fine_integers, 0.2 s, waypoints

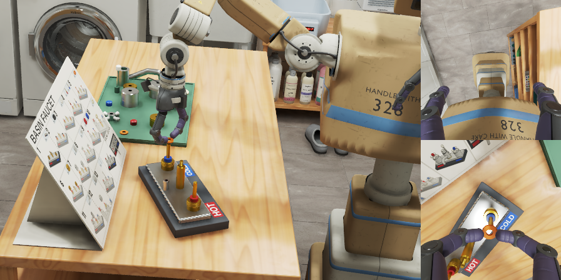R 198 -579 978, 0 0 -100, -88 47 0, 15, tips 0 -18 130, 0 14 130. L 284 -8 1186, 0 0 -100, 0 -100 0, 126, tips 0 75 146, 0 -74 147. Base. Camera 1666 -344 1810, -87 -8 -48, -13 99 8
19834,-57909,97764,-16134,26931,-45,1528,0,-1784,12990,0,1405,13049,28353,-790,118623,-31393,-10,34,12610,0,7456,14602,0,-7405,14655,0,0,0

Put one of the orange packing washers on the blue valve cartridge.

19719,-57898,97416,-16134,26922,-43,77,0,-1087,12672,0,409,12453,28360,-798,118613,-31390,-9,44,12610,0,7456,14602,0,-7405,14655,0,-2,-1
